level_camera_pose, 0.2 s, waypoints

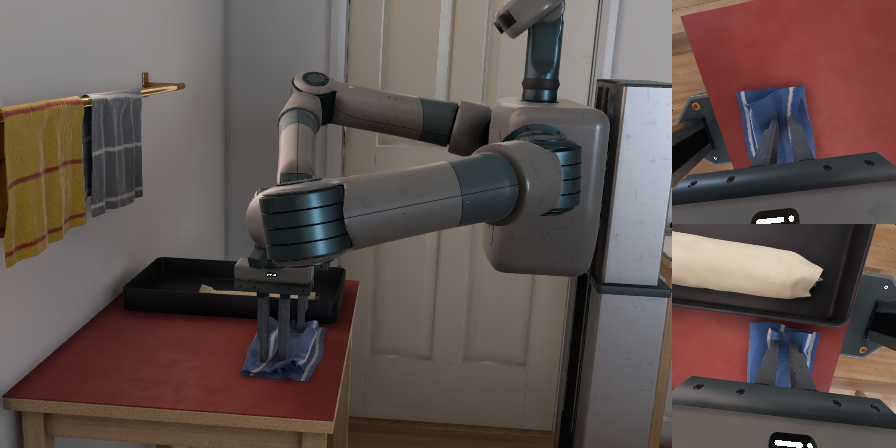R -65 523 1368, 0 100 0, 99 0 -11, 18. L -92 524 1225, 0 100 -1, -99 0 11, 19. Base. Camera 539, 1 23 97, 100 -3 0
R484631592500600500599500489018 L477631556500600499401500511019 B500500500

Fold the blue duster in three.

R483631592500600500599500489023 L477631556500600499401500511021
